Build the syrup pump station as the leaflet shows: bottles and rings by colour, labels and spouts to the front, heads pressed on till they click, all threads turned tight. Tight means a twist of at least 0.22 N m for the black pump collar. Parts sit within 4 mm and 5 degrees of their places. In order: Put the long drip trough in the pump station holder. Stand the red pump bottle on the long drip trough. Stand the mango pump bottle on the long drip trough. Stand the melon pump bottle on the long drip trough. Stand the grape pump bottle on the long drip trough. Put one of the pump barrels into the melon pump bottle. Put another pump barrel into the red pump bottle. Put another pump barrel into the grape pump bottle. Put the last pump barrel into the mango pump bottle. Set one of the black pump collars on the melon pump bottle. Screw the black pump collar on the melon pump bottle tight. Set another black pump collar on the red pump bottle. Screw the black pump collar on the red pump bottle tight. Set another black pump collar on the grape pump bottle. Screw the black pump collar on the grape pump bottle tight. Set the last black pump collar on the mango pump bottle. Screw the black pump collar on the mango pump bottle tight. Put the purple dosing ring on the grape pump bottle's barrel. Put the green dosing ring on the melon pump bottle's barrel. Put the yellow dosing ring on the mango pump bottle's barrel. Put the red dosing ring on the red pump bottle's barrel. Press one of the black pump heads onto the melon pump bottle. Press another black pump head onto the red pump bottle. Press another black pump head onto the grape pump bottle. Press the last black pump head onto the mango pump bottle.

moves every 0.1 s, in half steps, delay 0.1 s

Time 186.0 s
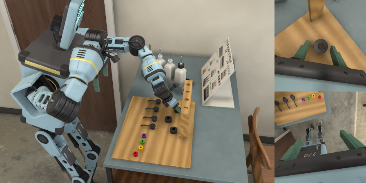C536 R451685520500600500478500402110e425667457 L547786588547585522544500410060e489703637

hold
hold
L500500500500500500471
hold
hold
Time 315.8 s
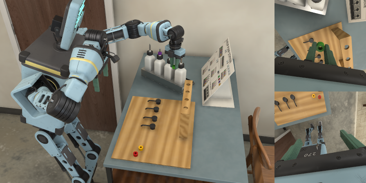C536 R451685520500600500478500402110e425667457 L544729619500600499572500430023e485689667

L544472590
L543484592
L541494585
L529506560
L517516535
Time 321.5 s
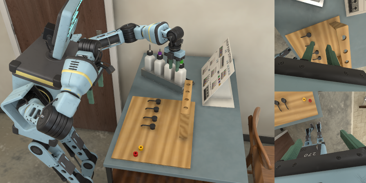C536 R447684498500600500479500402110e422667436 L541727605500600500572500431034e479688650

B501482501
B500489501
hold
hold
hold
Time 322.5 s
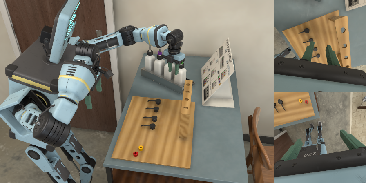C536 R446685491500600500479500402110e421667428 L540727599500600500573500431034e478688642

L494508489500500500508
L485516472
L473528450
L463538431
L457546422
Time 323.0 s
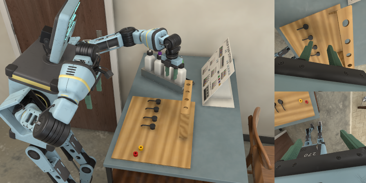C536 R447685492500600500479500402110e421667428 L535732591500600500573500431042e478690642

L457548420
L456548421
L456546421
L456546421
L456548418
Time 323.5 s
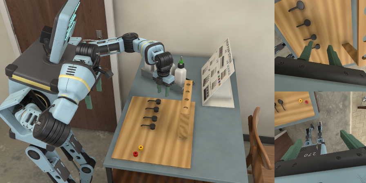C536 R447685492500600500479500402110e421667428 L522745569500600500573500431042e481696635

L457548420
L457546420
L457546420
L455548420e506518443
L455548420
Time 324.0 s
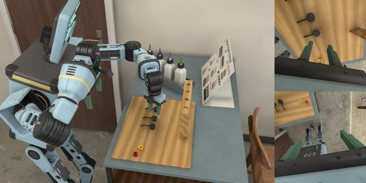C536 R447685492500600500479500402110e421667428 L510758547500600500572500431042e484702621

L457546420
L457548420
L456548421
L456546421
L459542427
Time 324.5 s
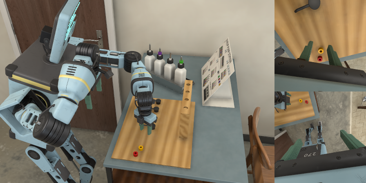C536 R447685492500600500479500402110e421667428 L497772525500600500572500431042e483709602

L470532445
L480520465
L491510483
hold
hold
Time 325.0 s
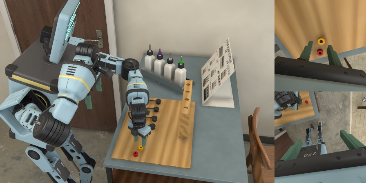C536 R447685492500600500479500402110e421667428 L491778514500600500573500431042e480713590

hold
L503510500499502501500
L503524500
L503536500
L501540499
L500536500
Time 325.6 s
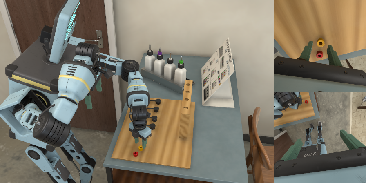C536 R447685492500600500479500402110e421667428 L491783514499600500572500430042e479716590

L500526500
hold
hold
L500500500499500499477
hold
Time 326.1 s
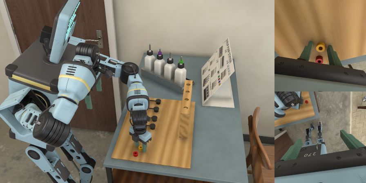C536 R447685492500600500479500402110e421667428 L491788514499600500572500430042e479719589

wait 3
L500500500500500500495
hold
hold
L500484500
L502466504
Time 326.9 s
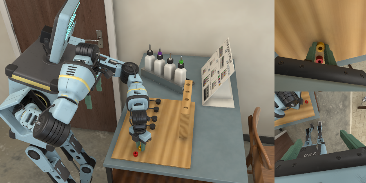C536 R447685492500600500479500402110e421667428 L491788514500600499572499430023e479719590

L504452525
L503450552
L507452578
L509458593
L511460600
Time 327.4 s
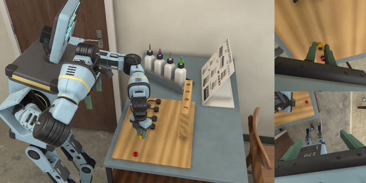C536 R447685492500600500479500402110e421667428 L493775527500600499572499430023e482713601

L509462602
L509464602
L509464602
L511462600
L509460599
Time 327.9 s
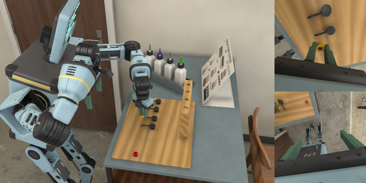C536 R447685492500600500479500402110e421667428 L496765555500600499572499430023e482707629

L508462600e469472586
L509462602
L511462600
L511462600
L509462602503502500500
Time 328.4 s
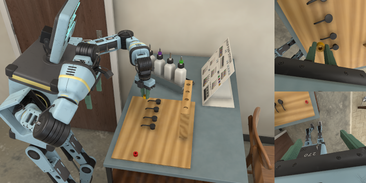C536 R447685492500600500479500402110e421667428 L499754583500600499572499430023e473700654

L508464600
L508464600
L509464602
L509464602e445486550
L508464600e446484543
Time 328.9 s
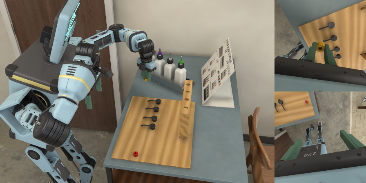C536 R447685492500600500479500402110e421667428 L503744611500600499571499430023e459698672

L509462599
L511460600
L508462600
L508460600
L509462599
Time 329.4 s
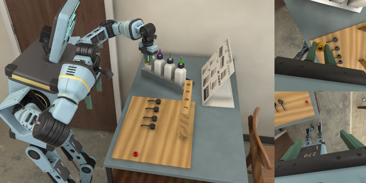C536 R447685492500600500479500402110e421667428 L506733638500600499571499430023e445695682

L511464600
L509468602500498500500
L509474602
L510478604
L511484606
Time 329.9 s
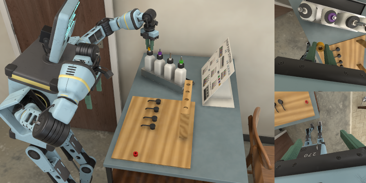C536 R447685492500600500479500402110e421667428 L509724667500600498572499430023e439695686

L512492604
L512500596
L510512569
L506518538
L503514517
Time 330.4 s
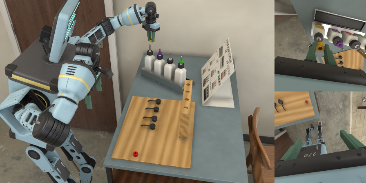C536 R447685492500600500479500402110e421667428 L512724691500600499572499430023e439694686

hold
hold
hold
hold
L490500488501500501500
L482502478
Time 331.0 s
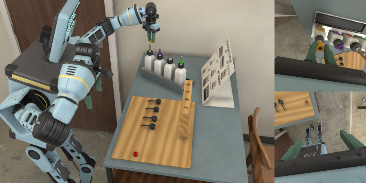C536 R447685492500600500479500402110e421667428 L513725692500600499572500430023e439695686

L487506482
L495510493
L500514500
L501518501
L500522500
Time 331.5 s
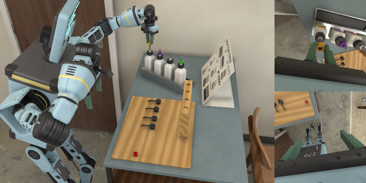C536 R447685492500600500479500402110e421667428 L510728689500600500572500430023e436696687

L500524500
L500534500
L500544500
L500538500
L500526500
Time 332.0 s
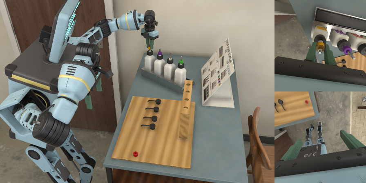C536 R447685492500600500479500402110e421667428 L510737689499600500572500430023e435697688

L500512500
hold
hold
L500502500500500500511
hold
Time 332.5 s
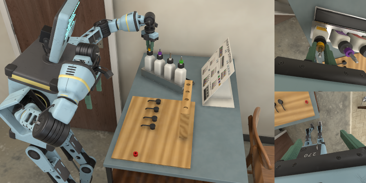C536 R447685492500600500479500402110e421667428 L510739689500600500572500430025e434698688

L500500500
hold
L500490500
L500476500
L500454500
L500432497
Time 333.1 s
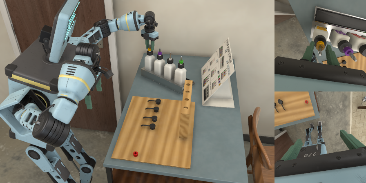C536 R447685492500600500479500402110e421667428 L510737689500600500572500430034e434698688

L498430482
L493448458e507486498
L486472433501500501508e496490502
L483494413
L484510403
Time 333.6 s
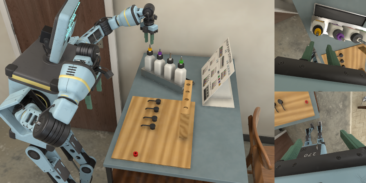C536 R447685492500600500479500402110e421667428 L508723680500600500572500430041e436694687

L484522400
L486526400
L488528399
L491532398
L491534401
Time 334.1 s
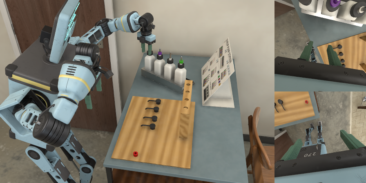C536 R447685492500600500479500402110e421667428 L503728653499600501572501430042e438695687

L491534401e532496483
L492532400499500499500
L493532401
L492534403
L491534404
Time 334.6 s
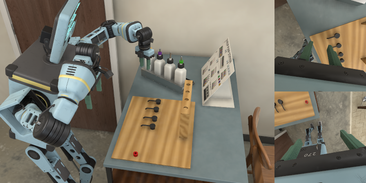C536 R446684492500600500479500402110e421667428 L500737625500600501572500430042e448695681

L491534401
L491532401e555502453
L489532403e555502447
L491532401e554506441
L491532401e554510433
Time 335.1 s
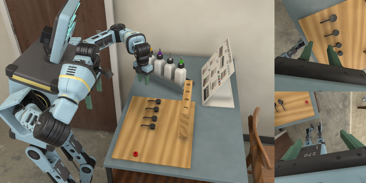C536 R447685492500600500479500402110e421667428 L497746598500600501572501430042e463697667

L489532403e551510430
L488534401
L491532401
L491530401
L489532403
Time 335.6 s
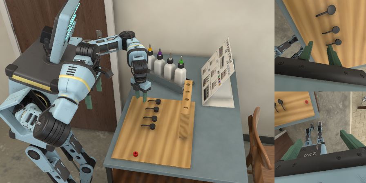C536 R447685492500600500479500402110e421667428 L493755571500600501572501430042e477700646

L491532404
L489534403
L491534401
L491532401497500500500e511514406
L491532401
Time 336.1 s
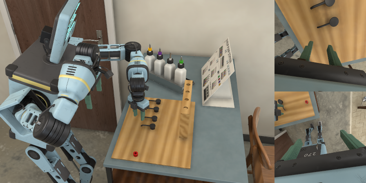C536 R447685492500600500479500402110e421667428 L490765544499600501572501430042e483706621

L489532403
L489534403
L491532404
L491530407
L491526421
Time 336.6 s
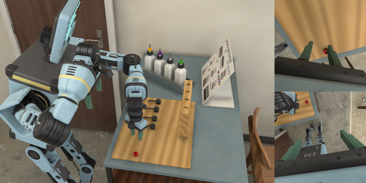C536 R447685492500600500479500402110e421667428 L486774517499600500572501430042e482710594

L494518445
L497510470
L501504490
L501502499500500500500
hold
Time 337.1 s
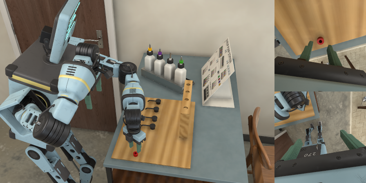C536 R447685492500600500479500402110e421667428 L484778504500600500572500430042e477713581

hold
L500510500
L500522500
L500536500
L500542500
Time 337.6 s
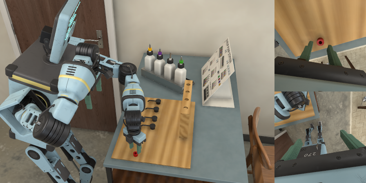C536 R447685492500600500479500402110e421667428 L484780504500600500572500430042e476714580

L499538501
L500524500
L500512500
hold
hold
